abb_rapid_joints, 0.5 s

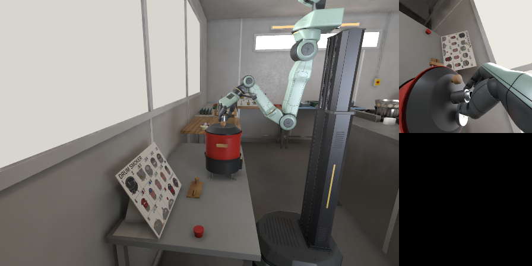R joints -6 2 138 12 -99 -44, 512 81 367, 28 -24 -93, 66 75 1, 20, tips 18 29 149, 20 83 150, 8 54 76, -13 52 68. Torso joints 740. Base. Camera 408 1312 597, 20 -95 -25, -98 -20 0
MoveAbsJ [-5.8,2.2,138.0,11.6,-98.9,-43.9], vmax, fine, tool0;
g_MoveTo 20.3;
Set_thumb [17.7,29.2,148.6];
Set_index [19.9,83.3,150.2];
Set_middle [8.2,53.9,76.3];
Set_ring [-13.4,52.1,67.8];
Set_torso [739.9];
Set_base [0.0,0.0,0.0];

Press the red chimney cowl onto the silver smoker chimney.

MoveAbsJ [-5.7,3.5,138.8,11.7,-101.0,-43.4], vmax, fine, tool0;
g_MoveTo 28.5;
Set_thumb [19.0,23.3,148.6];
Set_index [19.2,89.6,150.2];
Set_middle [8.2,52.6,88.3];
Set_ring [-13.4,48.5,78.3];
Set_base [-0.2,0.0,0.0];
